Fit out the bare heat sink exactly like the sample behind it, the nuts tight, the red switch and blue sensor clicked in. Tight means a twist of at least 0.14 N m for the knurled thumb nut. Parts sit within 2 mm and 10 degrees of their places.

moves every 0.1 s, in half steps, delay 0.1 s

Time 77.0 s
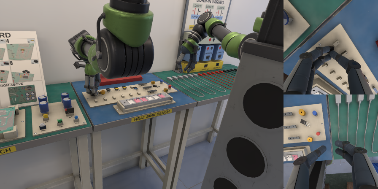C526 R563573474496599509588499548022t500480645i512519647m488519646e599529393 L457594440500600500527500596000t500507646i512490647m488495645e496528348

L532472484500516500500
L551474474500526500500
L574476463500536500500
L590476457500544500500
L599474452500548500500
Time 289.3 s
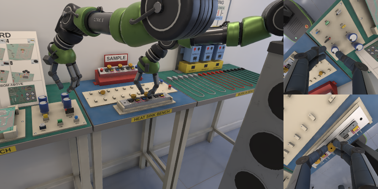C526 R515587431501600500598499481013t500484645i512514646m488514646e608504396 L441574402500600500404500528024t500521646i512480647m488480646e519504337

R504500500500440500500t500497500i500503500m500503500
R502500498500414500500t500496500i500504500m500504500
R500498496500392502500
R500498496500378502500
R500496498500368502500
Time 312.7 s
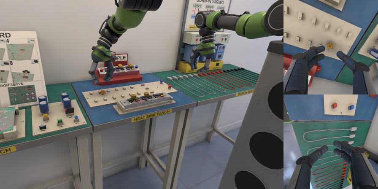C526 R579572477487594532447467578014t500484646i512515647m488514646e612504394 L465583446500600500428499431030t500524646i512477647m488477646e502494382

L500514500t500498500i500502500m500501500
L502520500502500500500t500496499i500503499m500503499
L504528498t500500501i500501500m500500501
L504534498502502498500t500497499i500503499m500503499
L502530500t500502501i500499501m500500501
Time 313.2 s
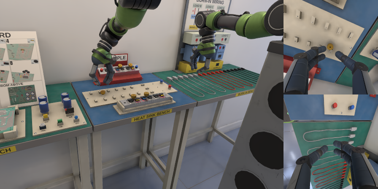C526 R579572476487594532447467578014t500484646i512515647m488514646e612504394 L465587446500600500428500431023t500520645i512480646m488479646e501493385

L500524500
L500514498
L500508498t500501500
L500504498
hold
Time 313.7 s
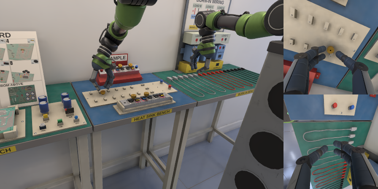C526 R579572477487594532447467578014t500484646i512515647m488514646e612504394 L465592447501600500427501431025t500522646i512480647m488479647e500491388

hold
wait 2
L502494498
L502490498
L502484498
L502476498
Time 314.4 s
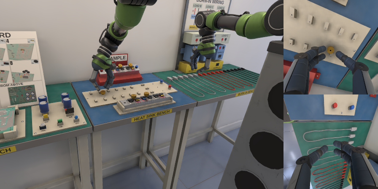C526 R579572476487594532447467578014t500484646i512515647m488514646e612504394 L465591446501600500427501431025t500522645i512480647m488479647e501492387

L500466498
L500462498
L500464498
L500470498
L502482498
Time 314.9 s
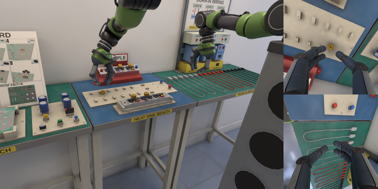C526 R579572476487594532447467578014t500484646i512515647m488514646e612504394 L465584446501600500427501432025t500522645i512480647m488479647e502494382

L502490498
hold
hold
hold
L500502498t500503500i500497500m500498500
L500504498
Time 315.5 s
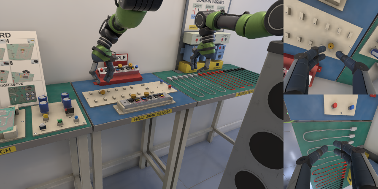C526 R579572476487594532447467578014t500484646i512515647m488514646e612504394 L465583446501600500427501432026t500522645i512479647m488479647e502495382

L500510498500500502500t500502500
L500514498
L500522498
L500528498
L500530498
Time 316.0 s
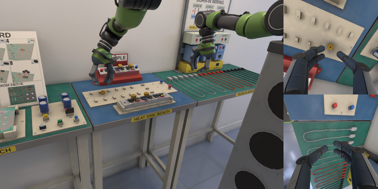C526 R579572476487594532447467578014t500484646i512515647m488514646e612504394 L465587446500600500427500432030t500524645i512477647m488477647e502493384

L500528498500498502500
L500520498
L502514496
L502508496500500500500
L500504498
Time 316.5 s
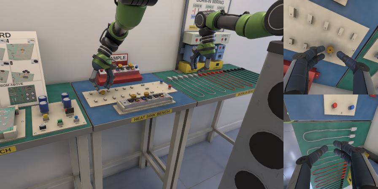C526 R579572477487594532447467578014t500484646i512515647m488514646e612504394 L465591446499600500428499431030t500524645i512477647m488477647e501491387

L500502498
hold
L502500498
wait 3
L500494498
L500490498
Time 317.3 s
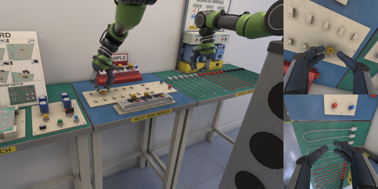C526 R579572476487594532447467578014t500484646i512515647m488514646e612504394 L465592446499600500428500431030t500524645i512477647m488477647e500491388

L500484498
L500476498
L502466498
L502460496
L502462496
